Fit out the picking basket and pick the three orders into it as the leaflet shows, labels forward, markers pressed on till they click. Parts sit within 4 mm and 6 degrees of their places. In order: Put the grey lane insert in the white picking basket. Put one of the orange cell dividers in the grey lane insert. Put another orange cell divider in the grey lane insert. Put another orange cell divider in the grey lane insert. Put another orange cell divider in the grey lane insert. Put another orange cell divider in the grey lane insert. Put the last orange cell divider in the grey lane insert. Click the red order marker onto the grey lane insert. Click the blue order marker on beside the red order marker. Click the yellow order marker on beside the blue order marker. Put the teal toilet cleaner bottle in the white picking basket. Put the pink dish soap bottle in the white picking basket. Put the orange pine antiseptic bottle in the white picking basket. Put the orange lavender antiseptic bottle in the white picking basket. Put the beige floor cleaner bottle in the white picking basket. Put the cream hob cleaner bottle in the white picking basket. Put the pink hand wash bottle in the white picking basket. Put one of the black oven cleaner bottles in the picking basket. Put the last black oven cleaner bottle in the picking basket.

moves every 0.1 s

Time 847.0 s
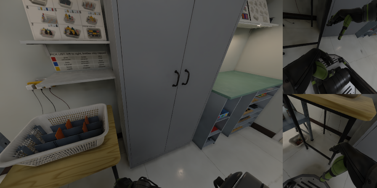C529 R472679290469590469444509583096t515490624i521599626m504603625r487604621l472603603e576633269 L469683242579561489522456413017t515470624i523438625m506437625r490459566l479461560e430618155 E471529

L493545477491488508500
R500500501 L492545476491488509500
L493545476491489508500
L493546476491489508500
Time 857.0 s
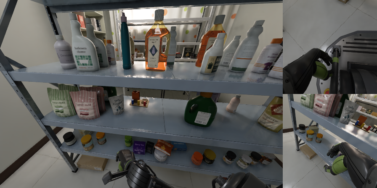C529 R473638314463592510479482596029t515525625i524569626m506570626r490540566l478539560e563637270 L459742213557582497573448457017t515470624i523438625m506437625r490459566l479461560e463627163 E471529

R501454525509512500500t500505500i500494500m500494500e468501518
R500455525509513500500t500506498i500496499m500496499r500500499e470495532
R500455526510513500500t500504500i500496500m500495500e470492535
R501454526510512500500t500505499i500496499m500496499e467491529
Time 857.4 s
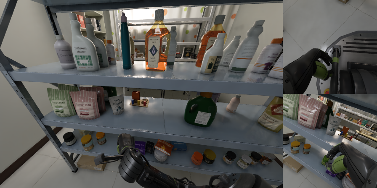C529 R474618326466589530498468595015t515532624i524562626m506562626r490540566l478539559e549635281 L459742213557582497573448457017t515470624i523438625m506437625r490459566l479461560e463627163 E471529

R501455525509512500500t501510497i499493498m500494498r500500497l501500498e466489525
R500455526509512500500t500502499i500498499m500498499r499500500l501500500e466485526
R501457529509512500500t500506498i499496499m500496499r500500499l500500499e470483527
R502461533508511500500t499497501i500502501m500501501r500500502l500500501e477482527
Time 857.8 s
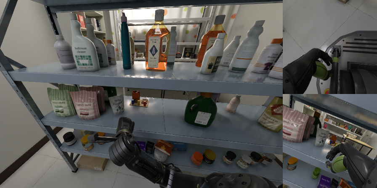C529 R475599339473584547515455588004t516539622i523557624m506558624r490540565l479539559e535629293 L459742213557582497573448457017t515470624i523438625m506437625r490459566l479461560e463627163 E471529

R503468536507509500500t500505499i500499500m500498499r500500499l500500499e486483524
R504477538506507500500t499495502i501503501m500502501r500500501l500500501e494486520
R505485540504505500500m500502501r500500501e501489518
R505492541503503501500e506491515
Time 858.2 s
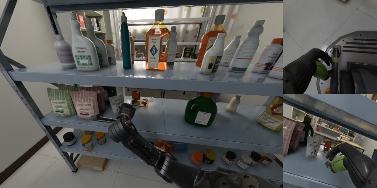C529 R477589356478580556523449583010t515535624i524559625m506560625r490540566l478539559e531622302 L459742213557582497573447457017t515470624i523438625m506437625r490459566l479461560e464627163 E471529

R506496542
R506500542e512492513
R506503543e515490516
R506503542e513490514
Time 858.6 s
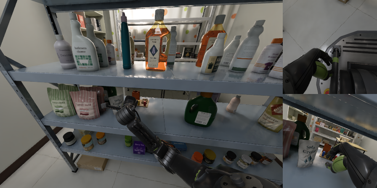C529 R479589374478580556524448582011t515534624i524560625m506560625r490540566l478539560e536618309 L459742213557582497573448457017t515470624i523438625m506437625r490459566l479461560e463627163 E471529

R506503541e509491511
R506503542e507491511
R506504542e506490511
R506504541
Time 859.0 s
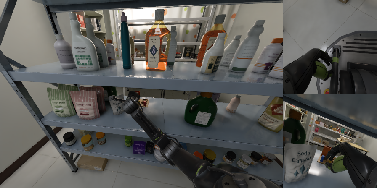C529 R482590392478580556524448582011t515534624i524560625m506560625r490540566l478539560e539614314 L459742212557582497573447457017t515470624i523438625m506437625r490459566l479461560e463627163 E471529

R506504542
R505504541
R505503541
R506503541
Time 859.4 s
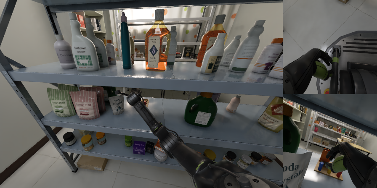C529 R485592411478579556524448582011t515534624i524560625m506560625r490540566l478539560e538608319 L459742212557582497573447457017t515470624i523438625m506437625r490459566l479461560e463627163 E471529

R506503541
R506504541
R505503538
R504503532
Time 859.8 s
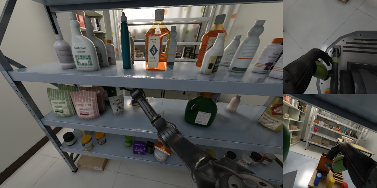C529 R487593428478579556524448582011t515534624i524560625m506560625r490540566l478539560e536599324 L459742212557582497573447457017t515470624i523438625m506437625r490459566l479461560e463627163 E471529

R502502521
R500500508
R499499501
hold
R499500499500500499500
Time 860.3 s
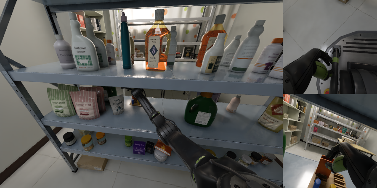C529 R488593432477579557524448582011t515534624i524560625m506560625r490540566l478539560e534595326 L459742212557582497573447457017t515470624i523438625m506437625r490459566l479461560e463627163 E471529

hold
hold
R500499500
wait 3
R500500503497500501500
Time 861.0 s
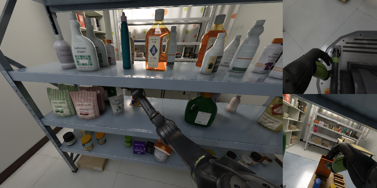C529 R488594432478580556524449582011t515534624i524560625m506560625r490540566l478539560e534595326 L459742212557582497573447457017t515470624i523438625m506437625r490459566l479461560e463627163 E471529

R501502507494500502500
R501503508493500502500
R502504508493500501500
R502504507494501501500
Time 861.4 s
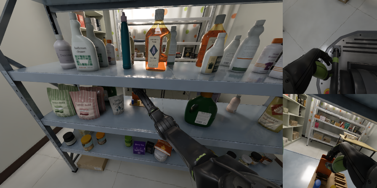C529 R489596436476585548525458587011t515534624i524560625m506560625r490540566l478539560e532589328 L459742212557582497573447457017t515470624i523438625m506437625r490459566l479461560e463627163 E471529

R502505506495501501500
R501508503497500501500
R500510501
R500507500
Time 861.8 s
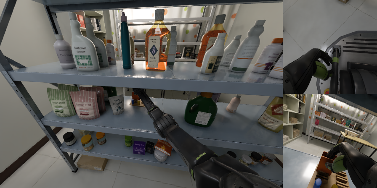C529 R489600437475586544526462589011t515534624i524560625m506560625r490540566l478539560e530586329 L459742212557582497573447457017t515470624i523438625m506437625r490459566l479461560e463627163 E471529

R500501500500500500500
R500500500
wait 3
Rt500505500i500496500m500496500
hold
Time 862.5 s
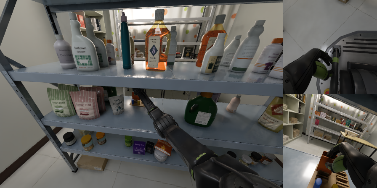C529 R489600437475586544526462589009t515535624i524559625m506559625r490540566l478539560e530587328 L459742212557582497573447457017t515470624i523438625m506437625r490459566l479461560e463627163 E471529

Rt500505500i500496500m500496500
Rt500504500i500496500m500495500
Rt500499500i499500500
Rt500501500i499499500m500499500
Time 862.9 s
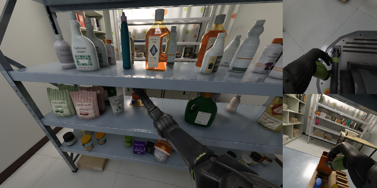C529 R489600437475586544526462589002t515538625i524555626m506554626r490540566l478539560e530587328 L459742212557582497573447457017t515470624i523438625m506437625r490459566l479461560e463627163 E471529

Rt501509497i499496499m500498498r500500499l501500499
Rt502518493i499493497m499495496r500500497l501500497
Rt503521491i498490496m499492495
Rt502519492r500500497
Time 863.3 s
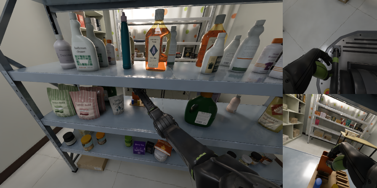C529 R489600437475586544526462589000t515541624i524555625m506554625r490540564l479539557e530587328 L459742212557582497573447457017t515470624i523438625m506437625r490459566l479461560e463627163 E471529

Rm500491496r500500497l500500498
Rt502517493i498490496l500500498
R500495500r500500497l500500498
R500489500r500500497l501501498
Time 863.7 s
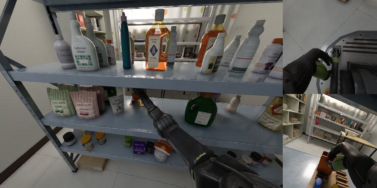C529 R489599437475586544526462589000t515541624i523555625m507554625r490540560l479540555e530586328 L459742212557582497573447457017t515470624i523438625m506437625r490459566l479461560e463627163 E471529

R499484498501500500500
R499483494503500499500r500501498l500501498
R499484490506500498500
R498484488508500498500e511515496
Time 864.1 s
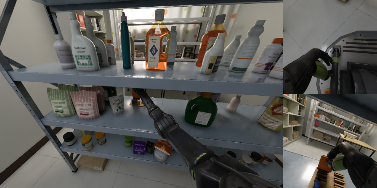C529 R488593435476584548525457587000t515541624i523554625m507553625r491541558l479541553e531588328 L459742212557582497573447457017t515470624i523438625m506437625r490459566l479461560e463627163 E471529

R497484482508500498500r499501499l500501498
R496487475507500498500
R495492466504500499500
R494496458r500501499
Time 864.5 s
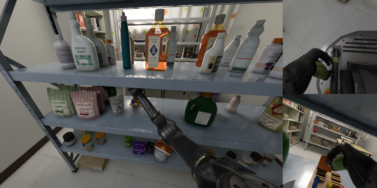C529 R487587424478579557524448582000t515541624i523554625m507553625r490541557l478542551e536597325 L459742212557582497573447457017t515470624i523438625m506437625r490459566l479461560e463627163 E471529

R493499452
R492500449
R492500448e504520486
R492499449
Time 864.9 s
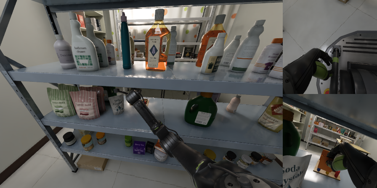C529 R484587402478579557524448582000t515541624i523554625m507553625r490542556l478542551e539608318 L459742212557582497573447457017t515470624i523438625m506437625r490459566l479461560e463627163 E471529

R492500449
R491500449
R491500449
R492500449e493511488
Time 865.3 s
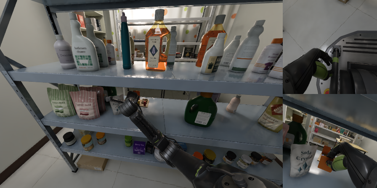C529 R481587380478579557524448582000t515541624i523554625m507553625r490542556l478542551e537615312 L459742212557582497573447457017t515470624i523438625m506437625r490459566l479461560e463627163 E471529

R492500449e492510488
R492499449500501500500e488509488
R490501450499500500500e486508487
R487504450499498500500e485508486
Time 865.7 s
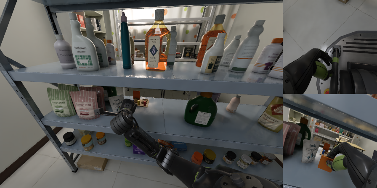C529 R477587357478579557525448582000t515541624i523554625m507553625r490542556l478542551e533619307 L459742213557582497573447457017t515470624i523438625m506437625r490459566l479461560e463627163 E471529

R481510456498495499500e487509484
R474519465497491499500e491510483
R468526474496487499500e497511483
R465530481496485498500e501511485
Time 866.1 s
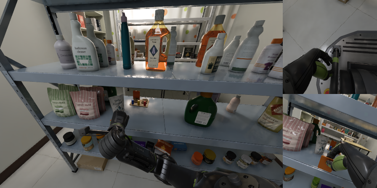C529 R467595340472581551513450586000t515541624i523554625m507553625r490542556l478542551e530624299 L459742213557582497573448457017t515470624i523438625m506437625r490459566l479461560e464627163 E471529

R467529486496483499500e505509488
R472527487496482499500e510508491
R479522487496482499500e512506495
R486517487496482499500e516502502
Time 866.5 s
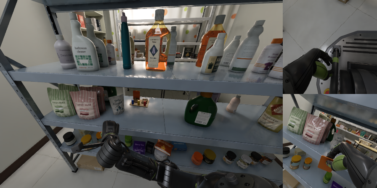C529 R454606333462584538489455589000t515541624i523554625m507553625r490542556l478542551e533627295 L459742213557582497573447457017t515470624i523438625m506437625r490459566l479461560e464627163 E471529

R492513487496482498500e520499508
R497510487496482498500e520498508
R499508487496482498500e520499506
R499508488496483498500e519498505
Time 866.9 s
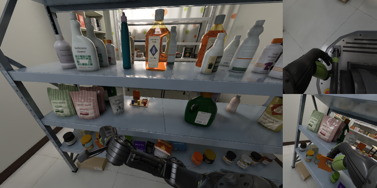C529 R451611326457587522464461585000t515541624i523554625m507553625r490542556l478542551e541627298 L459742213557582497573447457017t515470624i523438625m506437625r490459566l479461560e463627163 E471529

R499507489496485499500e516498505
R500505492497488499500
R500503495498492499500
hold
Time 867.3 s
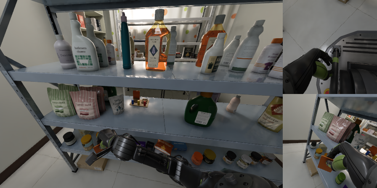C529 R451614321455589510448465578000t515541624i523554625m507553625r490542556l478542551e547626300 L459742213557582497573448457017t515470624i523438625m506437625r490459566l479461560e463627163 E471529

hold
hold
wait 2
R500501502
hold
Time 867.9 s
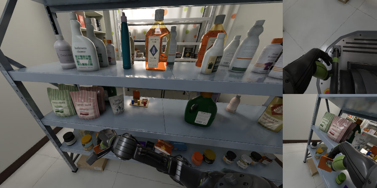C529 R451614322455589510448465578000t515541624i523554625m507553625r490542556l478542551e547626300 L459742213557582497573448457017t515470624i523438625m506437625r490459566l479461560e463627163 E471529

hold
hold
B499499497
B495494489
B488488478
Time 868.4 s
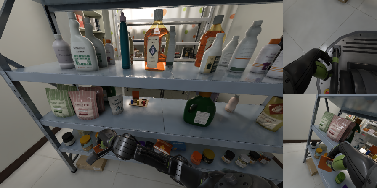C529 R451614322456589510448466578000t515541624i523554625m507553625r490542556l478542551e548626300 L460742212557582497573447457017t515470624i523438625m506437625r490459566l479461560e465627163 E471529

R502499500 B482482466
B477477455
Ri499492497m498491495r500501499 B472473445
B467469437
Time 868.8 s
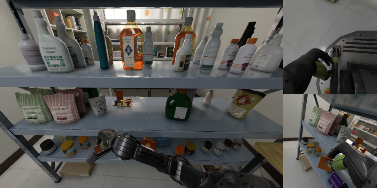C529 R451614322456589510448466578000t515541624i523554625m506553625r490542556l478542551e547626300 L459742212557582497573447457017t515470624i523438625m506437625r490459566l479461560e464627163 E471529

B464467432
B461465428
B460463424
B460463424
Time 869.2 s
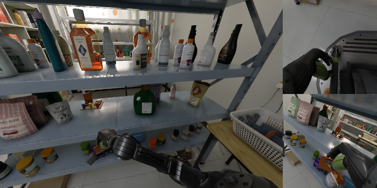C529 R451614322455589510448465578000t515541624i524554625m505553624r490543556l478542551e547626300 L459742212557582497573447457017t515470624i523438625m506437625r490459566l479461560e463627163 E471529

B461464425
B463465429
B466468434
B469471442
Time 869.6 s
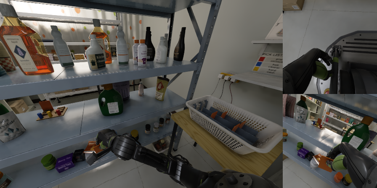C529 R451614322455589510448465578000t515541624i524554625m505553624r490543556l478542550e546626300 L458741212557582497573448457017t515470624i523438625m506437625r490459566l479461560e463627163 E471529

B474475450
B479480459
B485485470
B491490482
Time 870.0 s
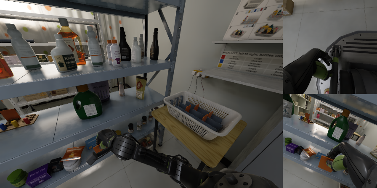C529 R450614322455589510448465578000t515541624i524554625m505553624r490543556l478542550e546626300 L458741213557582497573448457017t515470624i523438625m506437625r490459566l479461560e463627164 E471529

Rt501517493m501492496
hold
hold
hold
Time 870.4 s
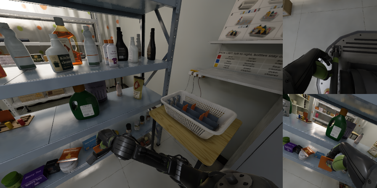C529 R451614322455589510448465578000t515541624i524554625m507553624r490543556l478542550e547626300 L459742213557582497573447457017t515470624i523438625m506437625r490459566l479461560e464627163 E471529

hold
hold
hold
R501499502
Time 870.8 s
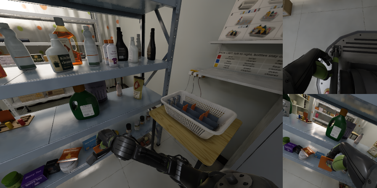C529 R451614322455589510448465578000t515541624i524554625m507553624r490543556l478542550e547626300 L459742213557582497573448457017t515470624i523438625m506437625r490459566l479461560e463627163 E471529

R507492510
R515483520499499500500
R522476528498498499500
R526473533498498499500
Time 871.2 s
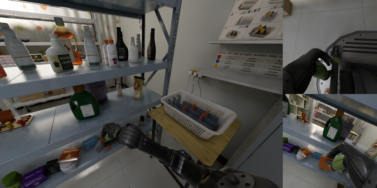C529 R457608329456589508447467578000t515541624i524554625m507553624r490543556l478542550e551622306 L459742213557582497573448457017t515470624i523438625m506437625r490459566l479461560e463627163 E471529

R527471534498499499500
R527470534498499499500
R527471534498498499500
R527471535498498499500
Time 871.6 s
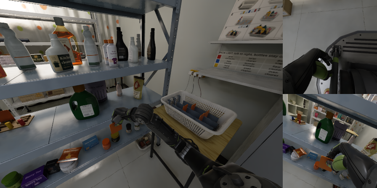C529 R469595343457590505444470577000t515541624i524554625m507553624r490543556l478542550e558612315 L459742213557582497573448457017t515470624i523438625m506437625r490459566l479461560e463627163 E471529

R527470535498499499500
R527471534498499499500
R527471534498498499500
R527471534498498499500
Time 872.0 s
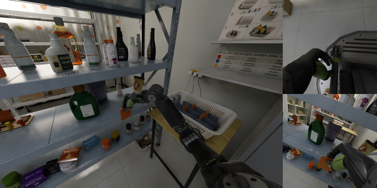C529 R481582358458591501442473577000t515541624i524554625m507553624r490543556l478542550e563602322 L459742212557582497573448457017t515470624i523438625m506437625r490459566l479461560e463627163 E471529

R527471533498499499500
R527470534499499499500
R526471533499498499500
R527471534498498499500
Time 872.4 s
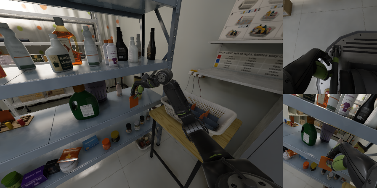C529 R493569373460591497439475576000t515541624i524554625m507553624r490543556l478542550e565590327 L459742212557582497573448457017t515470624i523438625m506437625r490459566l479461560e463627163 E471529

R527471534498499499500
R527472532499499499500
R531477531499499499500
R537484528499500499500t502518493i498492496
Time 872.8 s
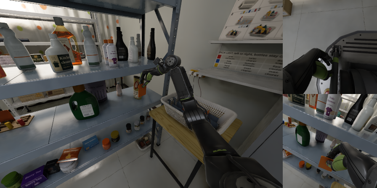C529 R507558388461592494437479575000t515541624i524554625m507553624r490543556l478542550e565576332 L459742212557582497573448457017t515470624i523438625m506437625r490459566l479461560e463627163 E471529

R542494522499501499500
R546504515499502499500
R547512510500503499500
R548517507500504499500
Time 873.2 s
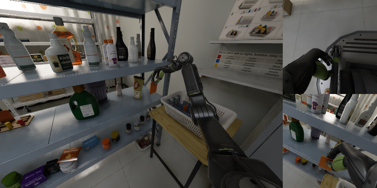C529 R527559395462592493439480577000t515540624i524553624m507553624r490543556l478542550e573573330 L459741212557582497573448457017t515470624i523438625m506437625r490459566l479461560e463627163 E471529

R547518506500504500500
R546518505500503500500
R546518505499503499500
R546518505499503499500
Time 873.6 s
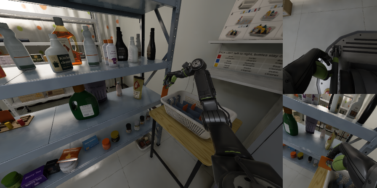C529 R548567398461592495443481580000t515540624i524553624m507553624r490543556l478542550e583575325 L459741212557582497573448457017t515470624i523438625m506437625r490459566l479461560e463627163 E471529

R545520506500502499500
R543523506500502499500
R537525507499502500500
R530526507499502500500
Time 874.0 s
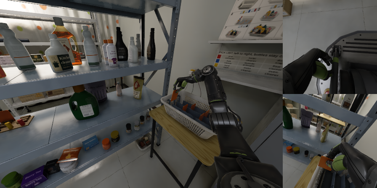C529 R567577401461592495446481582000t515540624i524553624m507553624r490543556l478542550e590576322 L458741212557582497573448457017t515470624i523438625m506437625r490459566l479461560e463627163 E471529

R523528507500501499500
R518530508
R514531508500501499500
R512531508
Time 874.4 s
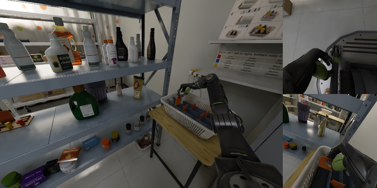C529 R576591404461592496447481583000t515540624i524553624m507553624r490543556l478542550e591577321 L458741212557582497573448457017t515470624i523438625m506437625r490459566l479461560e463627163 E471529

R510529507
R507523507
R503512504
R501503501
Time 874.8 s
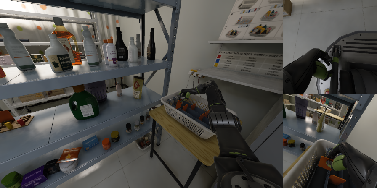C529 R580601407462592496447482583000t515540624i524553624m507553624r490543556l478542550e589576322 L458741212557582497573448457017t515470624i523438625m506437625r490459566l479461560e463627163 E471529

hold
hold
Rt503518493i498493498
hold
